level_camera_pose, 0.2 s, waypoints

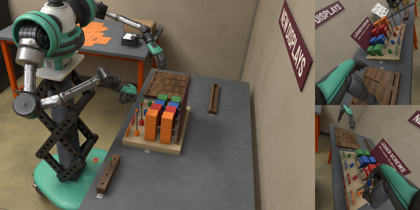R -98 821 1223, 3 100 7, 83 -7 55, 0, tips 18 35 106, 19 52 108, 7 45 63, -10 42 56, -22 42 51. L 25 851 1685, 10 99 -12, -56 15 81, 96, tips 15 12 123, 21 -105 124, 4 -107 126, -13 -107 122, -28 -105 102. Base. Camera 1804, 3 56 83, 100 -5 0
R476705556503600507583493555000t500500500i500500500m500500500r500500500l500500500 L506713671510599488444515581096t500500500i500500500m500500500r500500500l500500500 B500500500

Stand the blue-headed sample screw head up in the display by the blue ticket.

R482705568504600508583493555000t503519489i504483488 L506713671509599488444515581096r500501500
